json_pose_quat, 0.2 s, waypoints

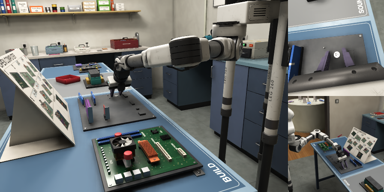R 708 -244 15, 15 -61 -78, -97 -24 -1, 36. Base. Camera 805 848 335, -21 -93 -30, -97 23 -5
{"arm": {"position": [0.708, -0.244, 0.015], "rotation": [0.205, 0.741, -0.583, 0.265], "gripper": 0.036}, "base": [0.000, 0.000, 0.000]}

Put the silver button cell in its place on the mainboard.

{"arm": {"rotation": [0.204, 0.741, -0.583, 0.264], "gripper": 0.000}}
